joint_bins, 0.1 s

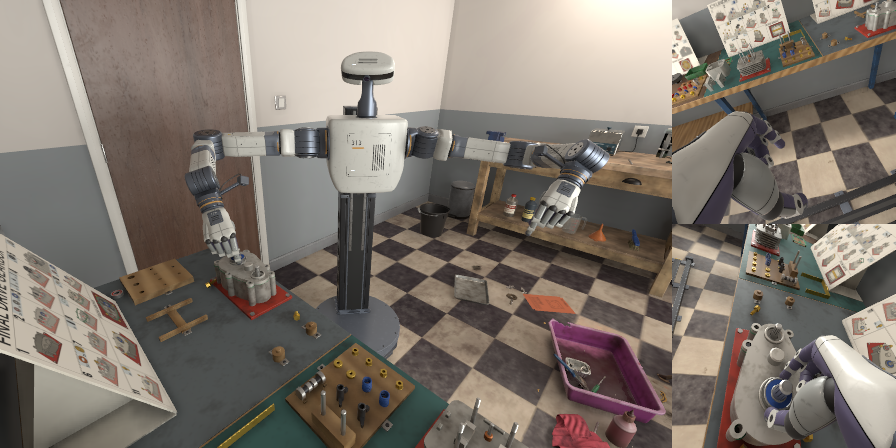R joints 106 89 -114 103 105 -47 -5, 491 -421 941, -7 21 -97, 96 28 -1, 23, tips 15 19 125, 15 71 125, 6 44 67, -10 41 60, -22 40 54. L joints 73 72 -61 85 115 -76 -24, 532 380 1025, -19 -24 -95, -77 64 -1, 41, tips 15 -8 124, 15 -85 126, 7 -44 74, -10 -40 66, -22 -39 60. Torso joints 668. Base. Camera 1264 -223 1379, -91 9 -41, 9 100 1

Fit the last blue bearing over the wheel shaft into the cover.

128 128 128 128 128 128 128 69 128 126 128 128 129 128 128 128 128 128 128 128 128 128 128 128 128 128 128 128 128 128 110 128 128 128 128 128 128 128 128 128 128 128 128 128 128 128 128 128 128 128
